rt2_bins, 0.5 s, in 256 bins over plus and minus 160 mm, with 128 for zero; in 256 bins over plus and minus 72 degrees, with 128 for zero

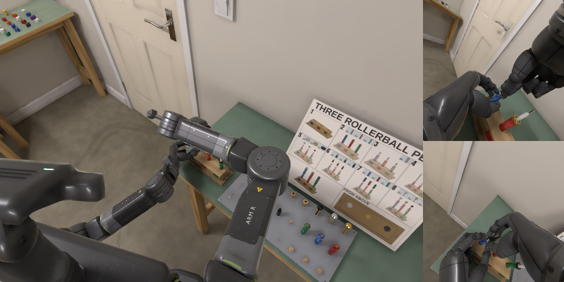R 566 4 94, 0 0 -100, 96 -28 0, 9, tips 8 35 123, 25 56 125, 4 60 125, -10 41 58, -22 41 52. L 562 8 56, 73 -61 -30, -64 -77 1, 18, tips 14 -31 124, 23 -63 126, 6 -64 126, -10 -42 56, -22 -42 51. Base. Camera 17 -259 868, 57 21 -79, 29 -96 -5

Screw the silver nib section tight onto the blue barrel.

0 127 127 128 128 128 217 196 131 127 128 128 129 128 129 128 128 128 128 132 128 127 132 128 127 128 128 128 128 199 129 129 129 128 128 128 128 128 128 128 129 133 128 130 133 128 128 128
